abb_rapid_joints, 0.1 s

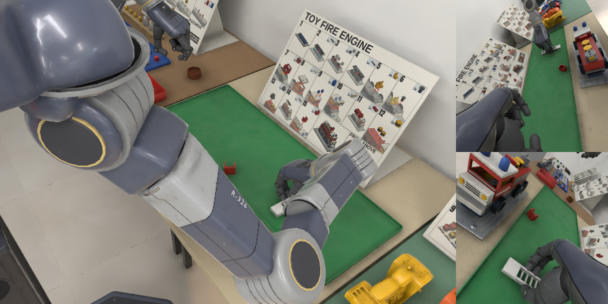R joints 45 45 -80 63 83 -69 -82, 479 -149 21, 0 0 -100, 1 100 0, 21, tips 16 30 124, 23 66 125, 6 65 125, -10 41 59, -21 40 53. L joints 36 29 -7 94 46 -115 -68, 439 290 191, 0 0 -100, -47 88 0, 19, tips 16 -23 106, 17 -71 108, 6 -43 74, -10 -40 66, -21 -39 60. Torso joints 693. Base. Camera -5 -564 748, 43 59 -68, 81 -58 1
T_ROB_R: MoveAbsJ [44.7,45.1,-79.6,62.6,83.0,-68.7,-81.8], vmax, fine, tool0;
T_ROB_R: g_MoveTo 20.9;
T_ROB_R: Set_thumb [15.5,29.7,123.7];
T_ROB_R: Set_index [23.3,65.9,125.0];
T_ROB_R: Set_middle [5.7,65.3,124.8];
T_ROB_R: Set_ring [-9.9,40.7,58.5];
T_ROB_R: Set_little [-21.4,40.1,53.4];
T_ROB_L: MoveAbsJ [36.2,28.8,-7.2,94.1,46.0,-115.2,-68.4], vmax, fine, tool0;
T_ROB_L: g_MoveTo 18.8;
T_ROB_L: Set_thumb [16.4,-23.2,106.4];
T_ROB_L: Set_index [16.8,-70.7,107.6];
T_ROB_L: Set_middle [6.3,-43.4,74.1];
T_ROB_L: Set_ring [-10.0,-40.4,65.8];
T_ROB_L: Set_little [-21.2,-38.7,59.9];
Set_torso [692.7];
Set_base [0.0,0.0,0.0];

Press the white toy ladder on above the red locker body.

T_ROB_R: MoveAbsJ [47.2,46.4,-80.3,69.1,81.7,-69.9,-75.6], vmax, fine, tool0;
T_ROB_R: g_MoveTo 6.1;
T_ROB_R: Set_thumb [16.6,47.0,118.5];
T_ROB_R: Set_index [22.4,58.0,122.5];
T_ROB_R: Set_middle [5.8,56.8,121.5];
T_ROB_R: Set_ring [-10.0,41.0,57.3];
T_ROB_R: Set_little [-21.1,40.4,52.7];
T_ROB_L: MoveAbsJ [36.2,28.8,-7.2,94.2,46.0,-115.3,-68.4], vmax, fine, tool0;
T_ROB_L: g_MoveTo 18.9;
T_ROB_L: Set_thumb [16.6,-22.7,106.9];
T_ROB_L: Set_index [16.7,-70.8,107.6];
T_ROB_L: Set_middle [6.3,-43.8,73.5];
T_ROB_L: Set_ring [-10.0,-40.4,65.4];
T_ROB_L: Set_little [-20.9,-38.6,59.9];
